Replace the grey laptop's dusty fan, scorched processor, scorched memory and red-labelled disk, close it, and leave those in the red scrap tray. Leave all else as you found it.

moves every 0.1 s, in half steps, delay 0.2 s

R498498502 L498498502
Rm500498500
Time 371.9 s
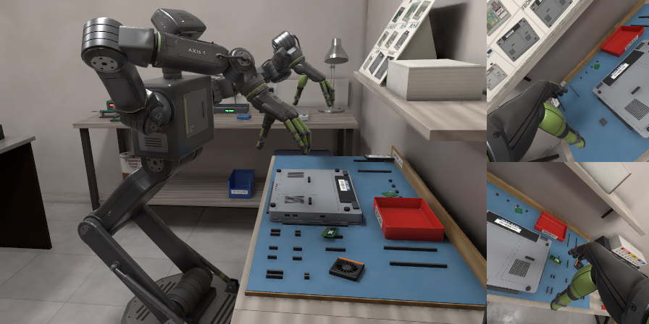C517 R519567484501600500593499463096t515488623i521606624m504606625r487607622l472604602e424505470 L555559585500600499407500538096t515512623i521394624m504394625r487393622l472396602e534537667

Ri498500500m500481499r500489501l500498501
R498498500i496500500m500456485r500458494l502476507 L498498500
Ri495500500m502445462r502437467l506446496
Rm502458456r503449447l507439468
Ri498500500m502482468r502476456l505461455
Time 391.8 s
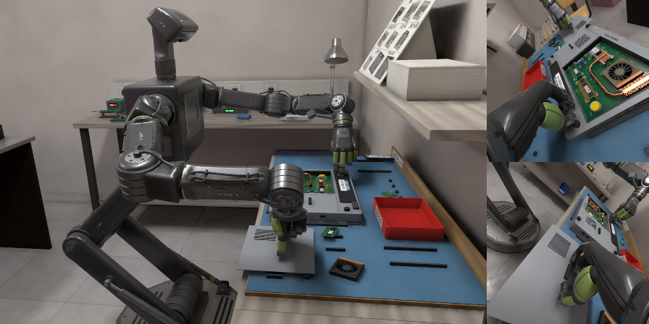C517 R514617450500600500519500598028t516517607i516576607m506544574r490540566l479539560e442568443 L571608551501600499517501599008t515465624i524442625m506442625r490460566l479461560e529568631

R508448531t501512500i501488501
R516470557i501488500 Li500499500
R524486580t501508499i501494499
R529494594i501496500
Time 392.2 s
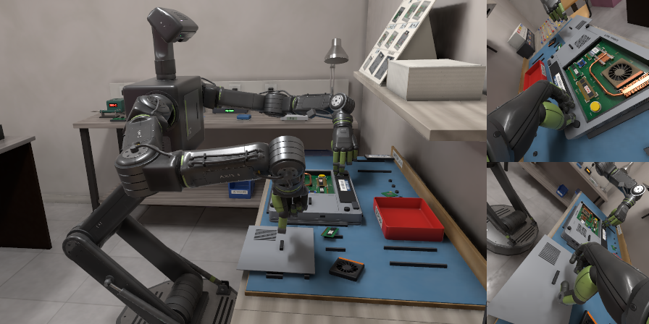C517 R515605452501600499519500598022t516521607i517572608m506544574r490540566l479539560e443566442 L571608551501600499517501599007t515464625i524442626m506442626r490460566l479461560e529567631

R530498602500498500500t500499500i500499500e535512509
R530500602t500496499i501494498m500500499r500500499l500500499e539510511 Lm500500499
R530500602t500499500i500499500m500500501r500499500l500499500
R532498602t500503499i500497499m500500499r500500499l500500499 Lt500501500
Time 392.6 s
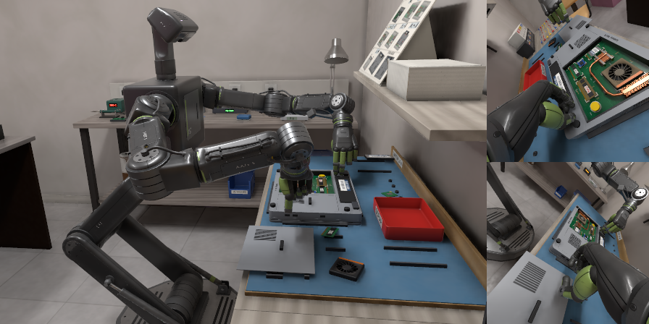C517 R522603472500600499518501598011t517529606i518565608m506544574r490540566l479539560e449568444 L571608551501600499517501599007t515464625i524442626m506442626r490460566l479461560e529567631

R532498602t501510497i501493497m500500497r500500498l500500498 Lt500501499
R530498602t500502500i500499500m500500501r500501500l500501500
R530498602t500500501i499503501m500500502r500500501l500500501 Lm500499500
R532498602i499505502m500500502e561510536
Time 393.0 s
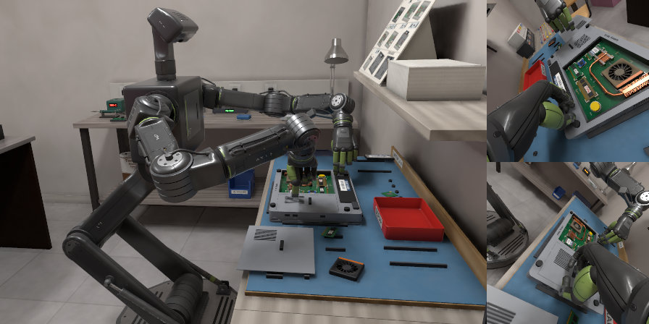C517 R529603494500600499518501598007t517531605i518561606m506544573r490540565l479539558e460572448 L571608551501600499517501599008t515464625i524442626m506442625r490460566l479461560e529568631

R532500602e563508541 Li500499500
R530500600e564504545
R527504590e556508546 Lm499500500
R522512575
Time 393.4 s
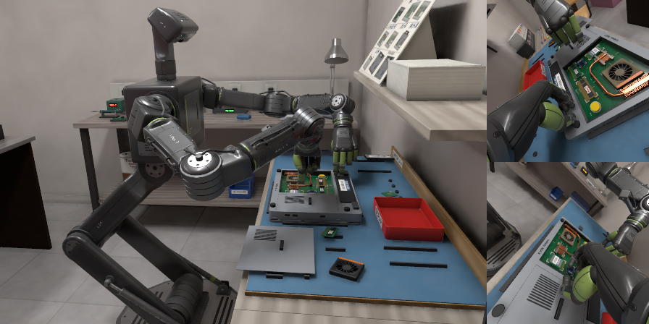C517 R537604519500600500518500598008t517531606i518563607m506543574r490540566l479539559e477574459 L571608551501600498517501599009t515465624i524442625m506441625r490460566l479461560e529568631

R514526547
R504534522
R500522506500500498500
Lt500499501m501500500
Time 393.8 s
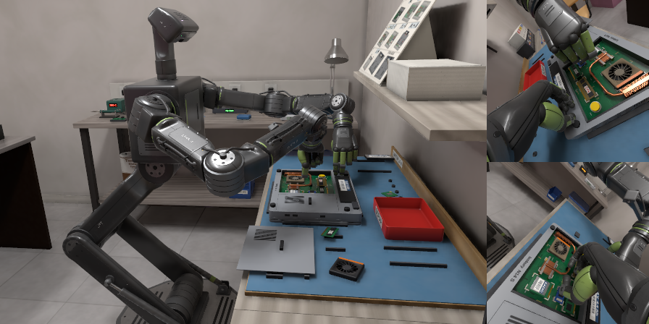C517 R542607532500600500518500598008t517531606i518563607m506543574r490540566l478539559e483577465 L571608551501600498517502599008t515465624i524442625m506441625r490460566l479461560e529568631

hold
hold
R498510502
R500522500
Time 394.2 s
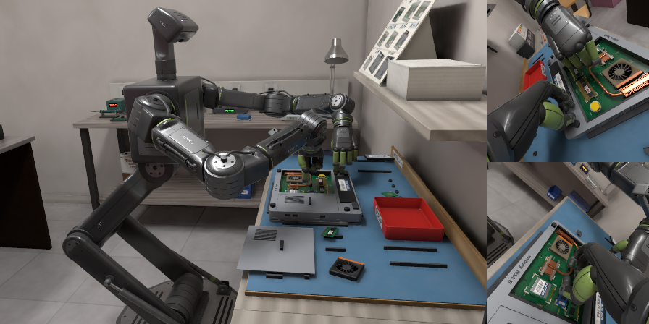C517 R542610533500600499518500598008t517531606i518563607m506543574r490540566l478539559e483578465 L571608551501600499517501599008t515464625i524441625m507441625r490460566l479461560e529567631

R500526500 Lt500501500
R498524500
R498514500
Lt500501500
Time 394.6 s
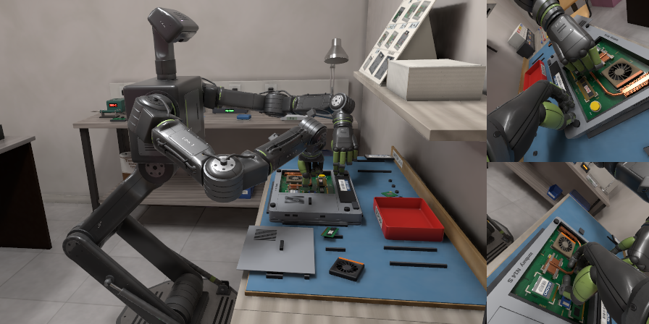C517 R542615533500600499518500598008t517531606i518563607m506543574r490540566l479539559e482581465 L571608551501600499517501599008t515464624i524441625m507441625r490460566l479461560e529567631

Lm499501501
Lt500501500
Rt500505500i500496500 L498506502
Lt500501501
Ri500495500
Ri500495500
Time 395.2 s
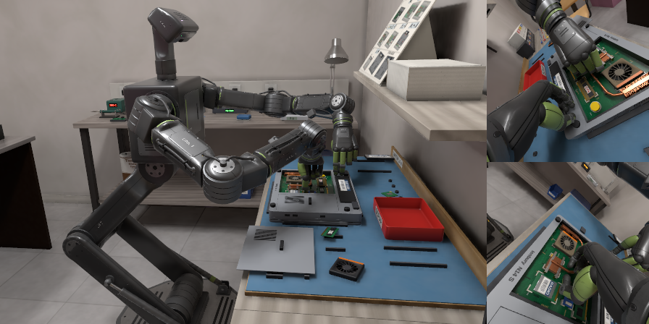C517 R542616533500600499518500598005t517533606i518562608m506543574r490540566l479539559e482581465 L571608551501600499517501599008t515465624i524442625m506442626r490460566l479461560e529568631

Rt500501500i500495500 Lt500501500m501500499
Rt500501500i501495500
Rt500499499i500498499
Rt501507495i502491494m500500498r500500498l500500498 Lt500502500
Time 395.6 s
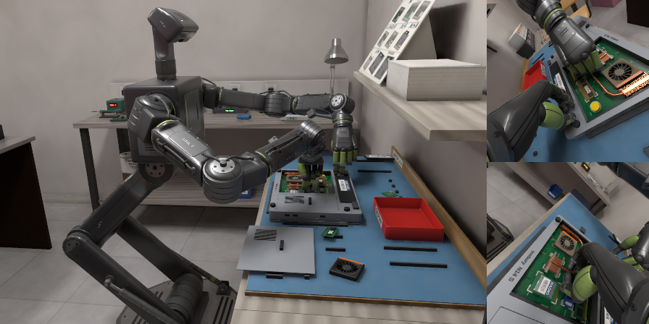C517 R542616533500600500518500598000t517536606i518556608m506543574r490540566l478539559e482581465 L571608551501600499517501599007t515464624i524441625m507442625r490460566l479461560e529567631

Rt503516490i504484488m500500497r500500497l501500497
Rt503521485i505479483m500500497
Rt503518488i505481485m500500497r500500497l501501497
Rt503520488i505480486m500500497r500500497
Rt503521486i505478483m500500497l500500498
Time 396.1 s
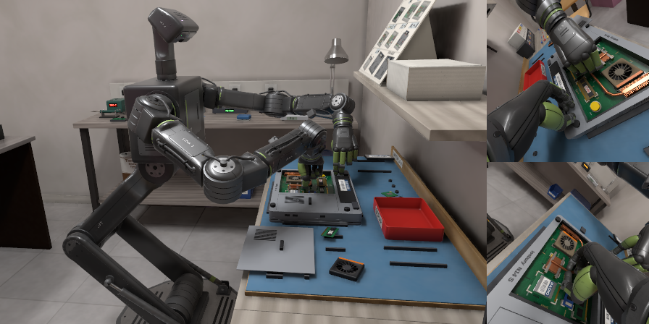C517 R542616533500600499518501598000t518539604i519554607m506543571r490540563l479539557e482581465 L571608551501600499517501599008t515465624i524442625m507442625r490460566l479461560e529568631

R500498502500498500500m500500497r500500497l500500498 Lt500502501
Rt504523484i506477481m500500497l500500498
Rm500500497r500501497l500501498
hold
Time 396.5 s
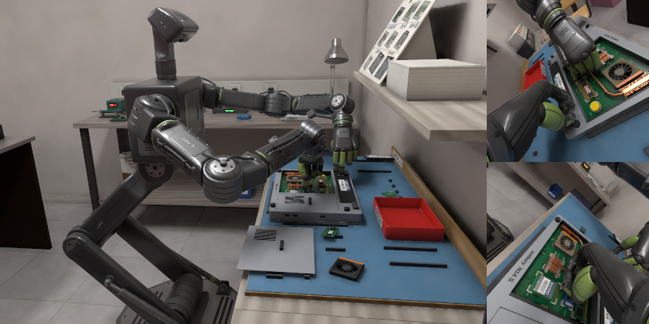C517 R542616533500600499518501598000t518539605i519554608m507543568r490540560l479540554e482581466 L571608551501600499517501599008t515465624i524442625m507442625r490460566l479461560e529568631

R500496500m500501498l500501498 L498510502
R500492500m500501498r499501499 L498514502
R500488500 L498518502
R500486502 L498522502
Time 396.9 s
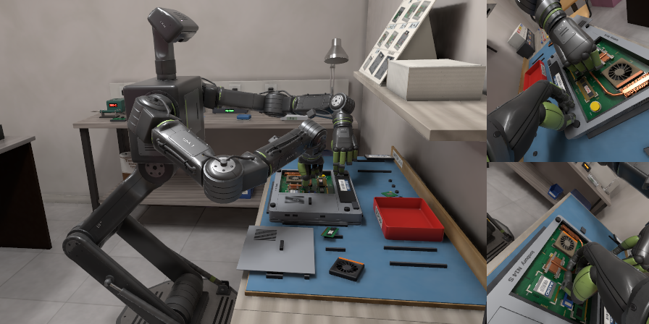C517 R542616533500600499517501598000t518539605i519554608m507544564r491541557l478541552e482581466 L571608551501600499517501599008t515464624i524441625m507442625r490460566l479461560e529568631

R500482502m500501499r500501499l500501500
R500480502 Lm499500500
R498484500 L498522504
hold
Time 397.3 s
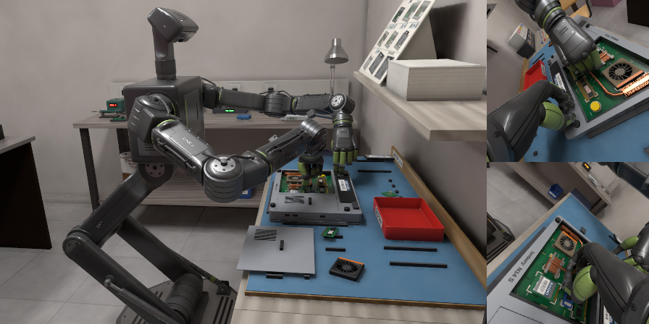C517 R542615533500600499518501598000t517539606i519554609m507545563r490542557l478541551e483580466 L571608551501600499517501599008t515465624i524442625m507442625r490460566l479461560e529568631

hold
hold
hold
Li500501500
R500502500 Lm500499501
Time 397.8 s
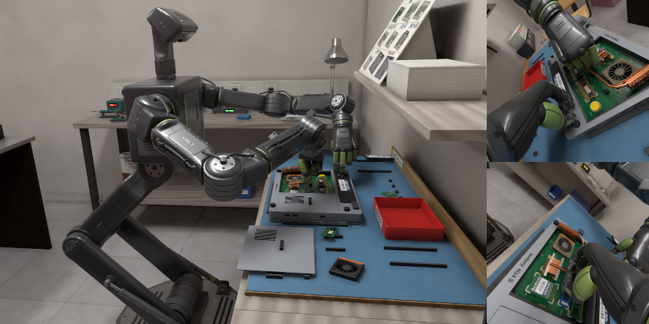C517 R542613533500600499517501598000t517539606i519553608m507545562r490542556l478542551e483580466 L571608551501600499517501599008t515465624i524442625m506442625r490460566l479461560e529568631

hold
hold
Lm501500500
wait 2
R500502500 Li500499500
R500504500
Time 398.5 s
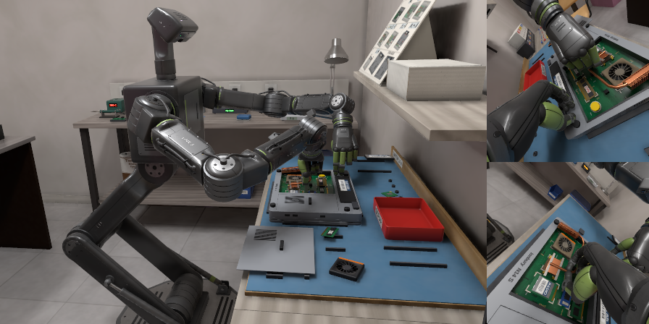C517 R542613533500600499517501598000t517539606i519553608m507545562r490542556l478542551e483580466 L571608551501600499517501599008t515465624i524442625m507442626r490460566l479461560e529568631

R500506502 Lm499500500
R500506502
R500506500
R498506500t504518488i505482486r500501500 Lt500503501
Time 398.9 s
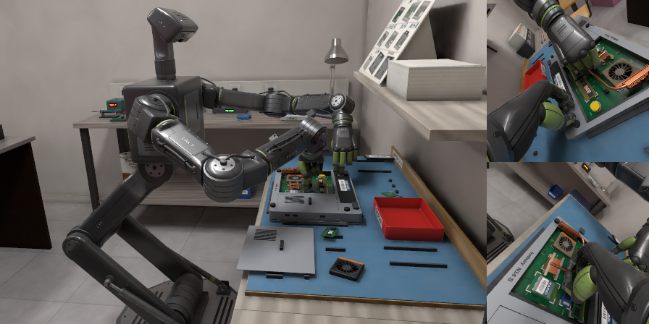C517 R542615533500600499517501598000t517539605i519553608m507545562r490542556l478542551e483580466 L571608551501600499517501599008t515465624i524442625m506442626r490460566l479461560e529568631

Rt501507497i501493496r500501500
Rt500499500i500501500r500499500 Lm500500499
Rt500497500i500503500r500499500
R500502500t500495500i499504499
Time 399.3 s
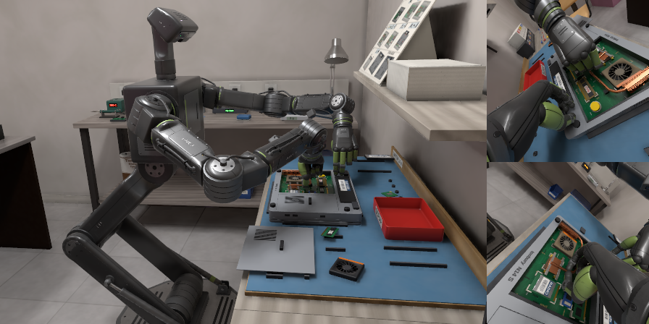C517 R542615533500600499517501598000t517539606i519554609m507545562r490543556l478542551e482581466 L571608551501600499517501599008t515465624i524442625m506442626r490460566l479461560e529568631

Rt501488502i499511499m500499505r500498503l501498502
Rt501491502m500499506r500499506l500499503
Rt501496501i499506500m500500506r500499506l501498505 Lt499503501
Ri500501500m500500506r500500503l500499503
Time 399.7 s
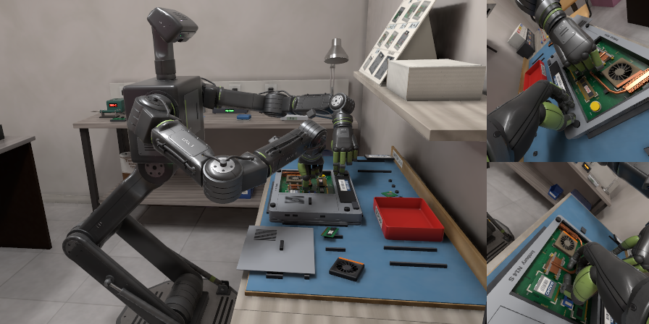C517 R542616533500600499517501598008t517531606i518562608m507545565r490541558l478541552e482581466 L571608551501600499517501599008t515465624i524442625m506441625r490460566l479461560e529568631

Rt500501499i500499500m500500505r500500502l501498503
Rm500499505r500500502l501499503 Lm500500501
hold
Rr500500502l500500502
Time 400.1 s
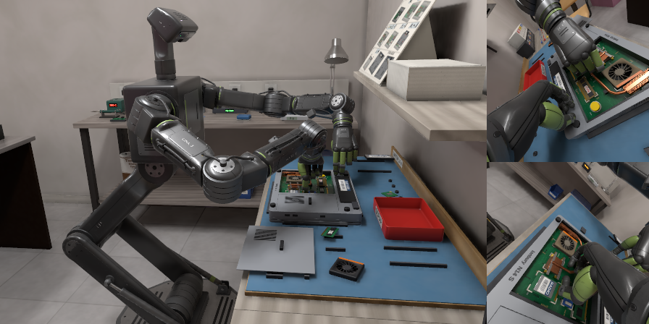C517 R542616533500600499517501598011t517529606i518565608m507544573r490540563l479539557e482581466 L571608551501600499517501599008t515464624i524442625m506441625r490460566l479461560e529568631

R500494502r500500502 L498520504t500507501i500497500m501497500
R500480502 L498504504i500496500m501496500
R500464500 L498486504500498502500t500506501i500498500m500498500
R498450498500502500500 L492472503500488500500e501482520
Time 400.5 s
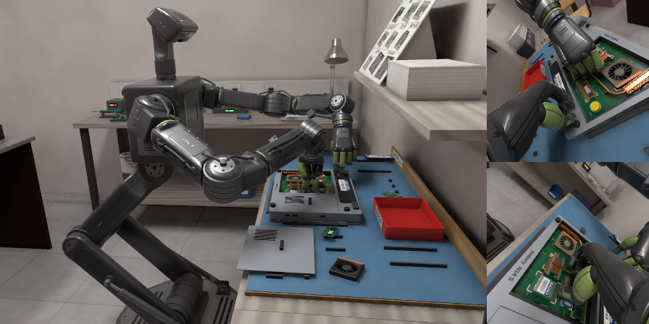C517 R542615533500600499517501598010t517529606i518565608m507543574r490540566l479539559e482581466 L571608551501600499517501599009t515465624i524441625m507440625r490460566l479461560e529568631

R496446496500504500500t500504500i500496500 L484466503498474498500t500496499i500502500m499503499r500499499
R495460482500514500500t501506498i501494497m500500499r500500499 L474478500498458498500t501485495i499506498m499506497r500500497l500499498
R497480462500526500500t500504500i500497500m499500500r499500500e474484470 L472490498500444500500t502478493i499509497m499509496l501500497
R499494436500542500500t501507497i502493497m500500499r500500499l500501499 L470496496500438500500t500502501i500500501m500499501r500500501l500500501
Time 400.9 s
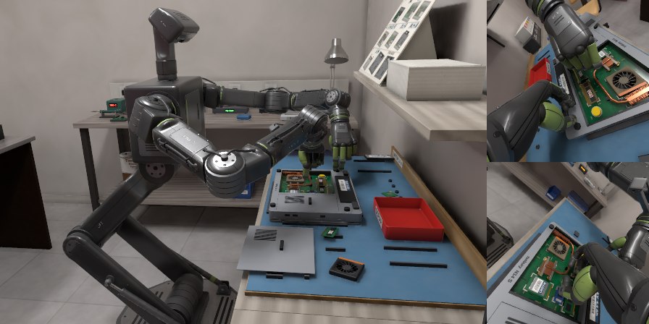C517 R542605532500600500520500598008t517531606i518563608m507543574r490540566l479539559e483577465 L569603551501600499503501600011t515466624i524440625m506440625r490460566l479461559e529565635

R500498418500554500500t500499501i500500501m500500501r500500501l500500501 L468498496498436498500l500500502
R499500410500558500500t500504498i501494497m500500499r500500499l500500499 L465498495498436498500t499511503l500500502
R499498408500560500500t499497502i499503502m500500501r500500501l500500501 L465496495498436500500i500499500
R499498406500560500500 L468498496498434500500
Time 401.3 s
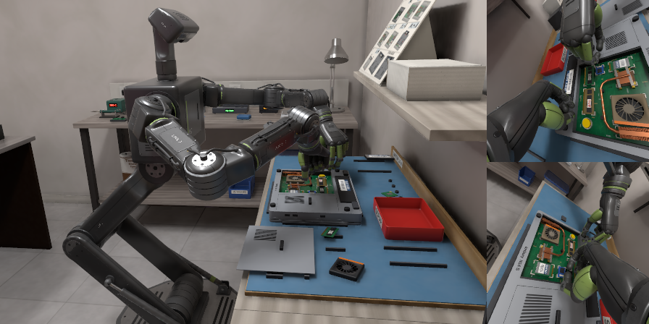C517 R542604517500600500552500586000t518536605i519558606m506543574r490540566l479539559e474574456 L562603550502600499458502591006t515463624i524441626m506441625r490460566l479461560e528563644

R499498408500560500500 L468498498498434500500
R499498410500560500500 L468498498498434500500
R500498416498556500500 L468496496498436500500e507496457
R499498436498544500500 L470498496498442500500e507496453
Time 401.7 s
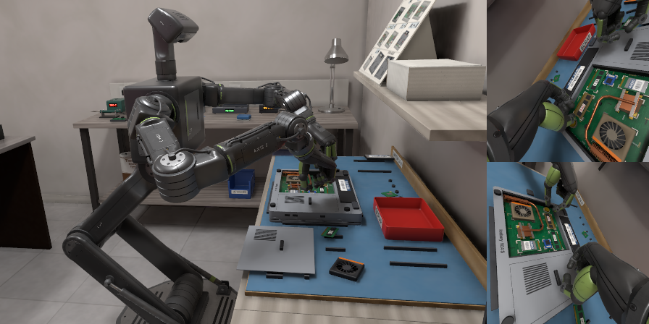C517 R542604495500600500584500553003t517534606i518560608m506543575r490540566l478539560e459571448 L555603549502600499420502560010t515466624i523441625m506441625r490460566l479461560e528561643

R501498458498530498500 L474500498498448500500e505500454
R499500480500516500500 L480510499500464500500e503504464
L488516501500480500500
R498498502 L494514502500490500500
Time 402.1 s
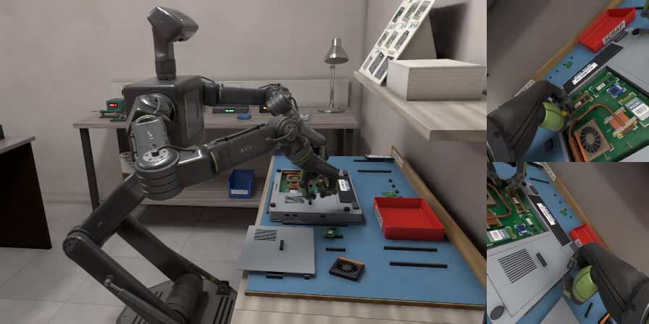C517 R542604482500600500597500526003t517534606i518560608m506543575r490540566l478539560e451568444 L549604548503600499402503521010t515466624i523441625m506441625r490460566l479461560e530561632

hold
hold
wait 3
R498496504 L498498504
hold
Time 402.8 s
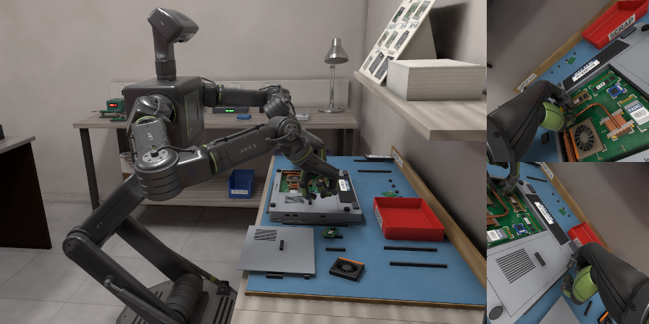C517 R542604482500600500597500526003t517534606i518560608m506543575r490540566l478539560e451569444 L548606548503600499401503517010t515466624i523441625m506441625r490460566l479461560e530562630

hold
hold
L496510502500496502500
L494522502500492502500
L492526505500490502500
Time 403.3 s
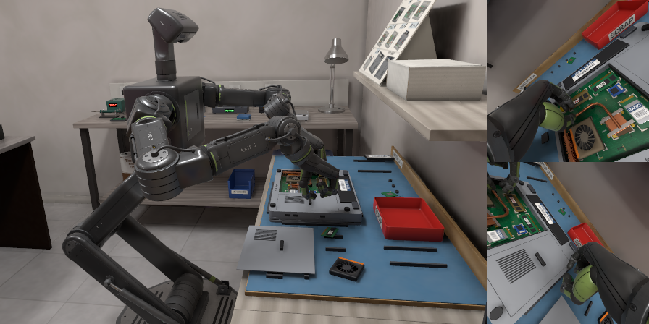C517 R542604482500600500597500526003t517534606i518560608m506543575r490540566l478539560e451569444 L548606549503600499401503517010t515466624i523441625m506441625r490460566l479461560e530562631

L492522505500492502500
L496512504500496500500
L496506502500498500500t500502501
hold
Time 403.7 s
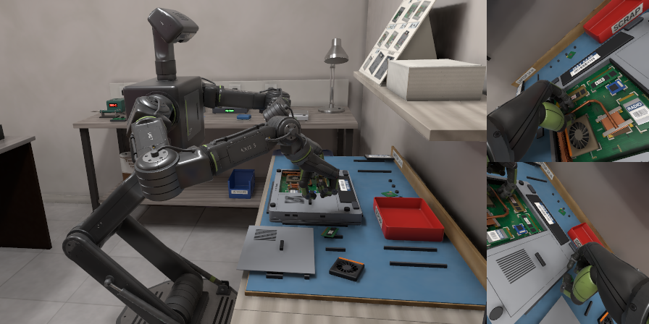C517 R542604482500600500597500526003t517534606i518560608m506543575r490540566l478539560e451569444 L547611549501600500401501510008t515464624i523441625m506441625r490460566l479461560e529565629

Lt500504502
Lt500499501i500505500m500505500
Lt500498501
Lt500497501i500506500m500505500
Lt500497499i499503499m500502499
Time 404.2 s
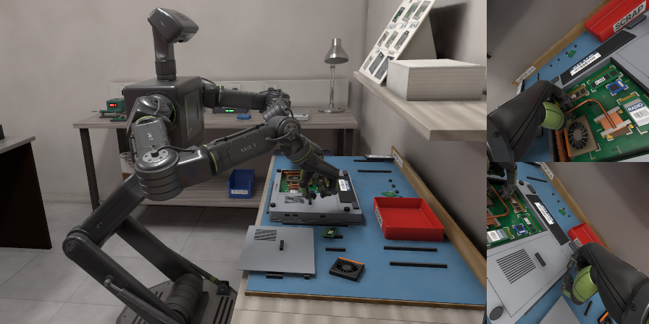C517 R542604482500600500597500526003t517534606i518560608m506543575r490540566l478539560e451569444 L547611549501600500400501509005t515462624i524442626m506441625r490460566l479461560e529566629

Lt501488495i499506497m500505497r500500498l500500498
Lt502481491i498509495m500509494r500500497l501500497
Lt502480491i498511495m499510494
Lm499511495r500500497l501499497
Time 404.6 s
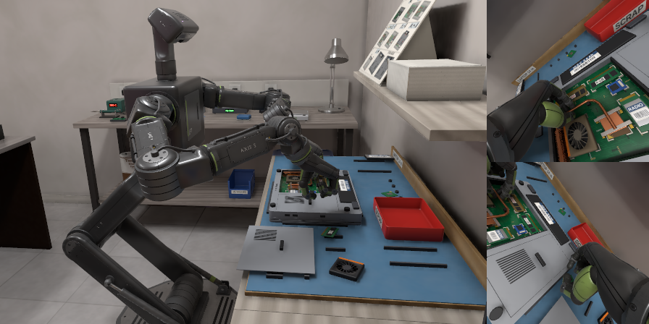C517 R542604482500600500597500526003t517534606i518560608m506543575r490540566l478539560e451569444 L547612549501600500400501509002t515461624i524444626m506443626r490460566l479461559e529566629

Lr500500497
Ll500500498
Lr500500497l500500498
L498494502
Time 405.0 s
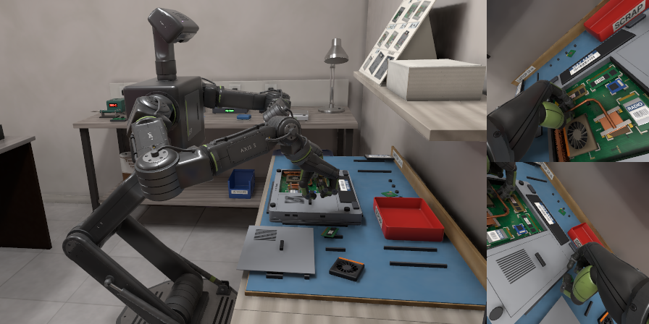C517 R542604482500600500597500526003t517534606i518560608m506543575r490540566l478539560e451569444 L547612549501600500400501509001t515459623i524444625m506444625r491460561l479460555e529566629

L498478502r500500497l500499498
L498458502
L498446502
L498442502m499510495r499499499l500499498
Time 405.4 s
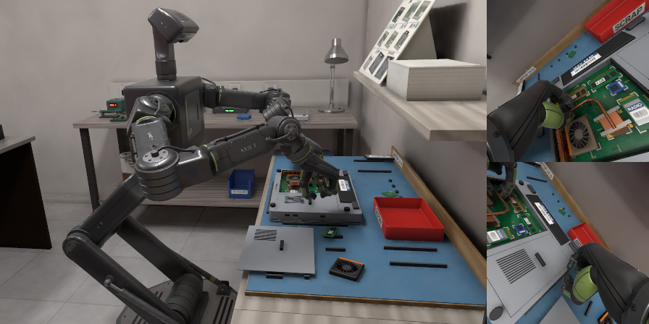C517 R542604482500600500597500526003t517534606i518560608m506543575r490540566l478539560e451569444 L547609549501600500400501510001t515460624i524444625m506444625r491460558l479460553e529565629

L501442508e502466500
L501448518e503466514
Re498500498 L503468544500502498500t503481492r500499499
L505488572
